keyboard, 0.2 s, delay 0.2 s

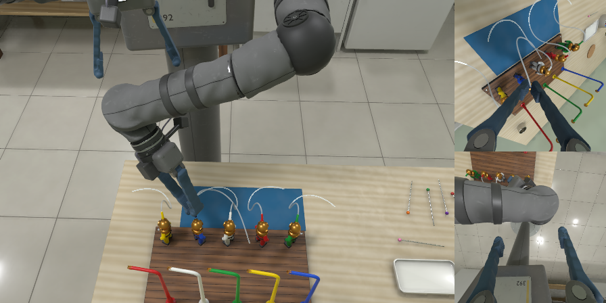R -166 464 558, 0 100 0, -97 0 -22, 124. L -75 725 405, 45 82 -36, 65 -57 -51, 3. Camera 1646, 0 80 61, 100 0 0

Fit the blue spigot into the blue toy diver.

L> d1 f2 s2 x3
